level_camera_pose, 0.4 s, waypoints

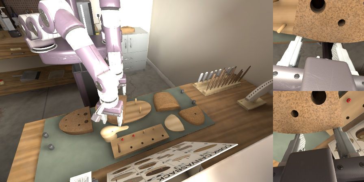R -91 482 340, 0 100 -1, 98 -1 -19, 61. L -88 482 526, 0 100 2, -99 1 -15, 61. Base. Camera 644, 3 65 76, 100 -4 0
R477620335500600499598499481061 L478620382500600502401501485061 B500500500

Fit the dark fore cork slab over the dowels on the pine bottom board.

R486623348500600500600500509060 L476622390500600500409500459060
